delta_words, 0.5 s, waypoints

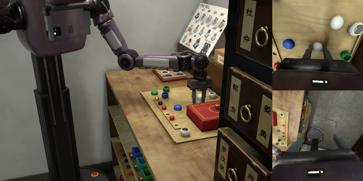R -210 180 895, 0 100 0, -80 0 -60, 110. L 289 622 1312, 0 100 0, 98 0 21, 37. Base. Camera 1521, -1 39 92, 100 4 0

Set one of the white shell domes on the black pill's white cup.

R right 0 tipaway 0 L left 28 up 55 near 67 tipaway 0 close 2 B500500500
